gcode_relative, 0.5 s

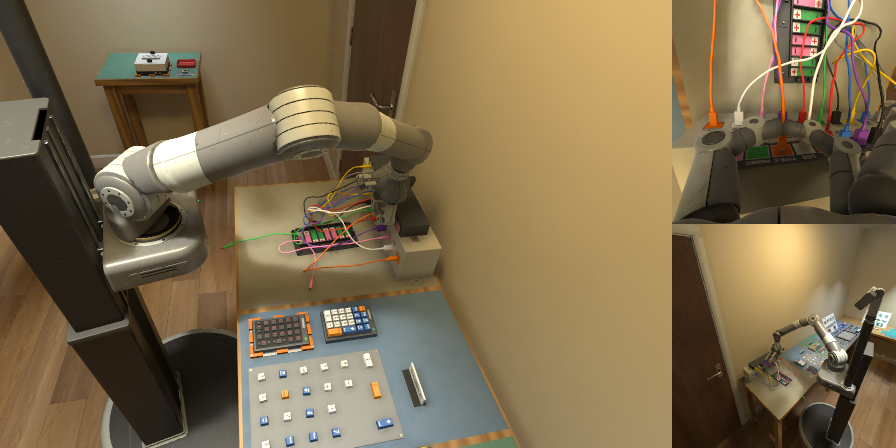R 654 22 950, -6 23 -97, 16 96 22, 0, tips 0 -12 159, 30 126 155, 0 8 161, -30 126 156. Base. Camera 150 -727 1716, 33 66 -68, 92 -39 7

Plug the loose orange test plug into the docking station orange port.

G91 G1 X1.6 Y2.5 Z0.7 A-0.7 B-3.8 C1.2 S0.0
